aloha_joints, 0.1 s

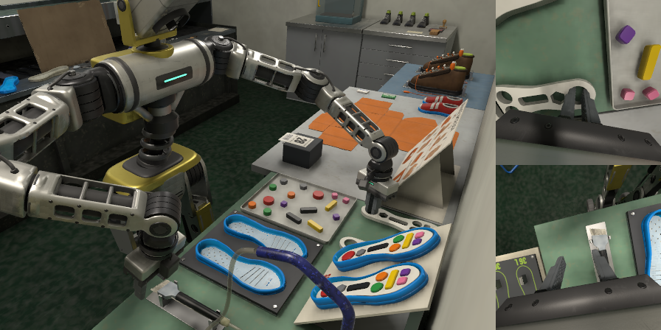R joints 91 66 -112 112 -86 83 -140, 326 -306 926, -29 -3 -96, -8 100 0, 50. L joints 69 37 -94 51 87 -67 86, 545 334 819, 0 0 -100, -94 34 0, 12. Torso joints 478. Base. Camera 806 -603 1512, -53 68 -51, 79 61 -1
[1.208, 0.643, -1.634, 0.890, 1.513, -1.167, 1.494, 0.11, 1.587, 1.144, -1.958, 1.950, -1.507, 1.451, -2.439, 0.45, 0.478, 0.000, 0.000, 0.000]

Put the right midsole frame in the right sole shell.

[1.277, 0.725, -1.672, 1.052, 1.517, -1.200, 1.574, 0.16, 1.586, 1.144, -1.958, 1.950, -1.508, 1.450, -2.439, 0.45, 0.478, 0.000, 0.000, 0.000]
